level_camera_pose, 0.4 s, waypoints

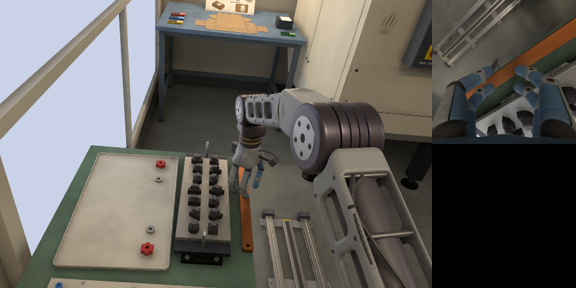R 152 659 766, 7 100 -5, -58 0 -82, 37, tips 18 -27 146, 18 27 147, -18 26 147, -18 -27 146. Base. Camera 1518, 6 56 83, 100 -10 0
R538665441507600495442500418037t500500500i500500500m500500500r500500500 B500500500

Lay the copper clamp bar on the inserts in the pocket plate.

R539664440500600497404499473037m500499500
